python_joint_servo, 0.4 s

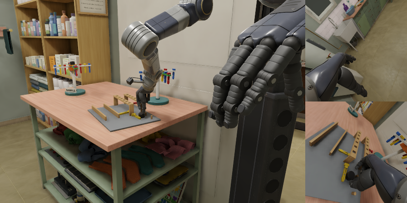R joints -24 63 141 109 -5 -31 -56, 246 -439 854, 0 -1 -100, 13 -99 1, 25, tips 15 19 125, 15 75 125, 6 44 75, -10 40 66, -21 39 60. L joints -59 -54 116 128 77 -93 -6, 284 406 1129, 0 0 -100, -100 0 0, 96, tips 15 12 123, 21 -106 124, 4 -106 125, -13 -107 122, -28 -104 102. Torso joints 702. Base. Camera 486 626 1215, -26 -92 -28, -96 27 0
right.servo_j([-0.420, 1.103, 2.458, 1.896, -0.094, -0.534, -0.976])
right.gripper.move(0.025)
right.move_thumb(0.015, 0.019, 0.125)
right.move_index(0.015, 0.075, 0.125)
right.move_middle(0.006, 0.044, 0.075)
right.move_ring(-0.010, 0.040, 0.066)
right.move_little(-0.021, 0.039, 0.060)
left.servo_j([-1.033, -0.950, 2.025, 2.227, 1.338, -1.623, -0.112])
left.gripper.move(0.096)
left.move_thumb(0.015, 0.012, 0.123)
left.move_index(0.021, -0.106, 0.124)
left.move_middle(0.004, -0.106, 0.125)
left.move_ring(-0.013, -0.107, 0.122)
left.move_little(-0.028, -0.104, 0.102)
torso.move(0.702)
base.move(0.000, 0.000, 0.000)

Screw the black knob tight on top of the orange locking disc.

right.servo_j([-0.428, 1.057, 2.470, 1.847, -0.069, -0.527, -0.972])
right.move_thumb(0.015, 0.020, 0.124)
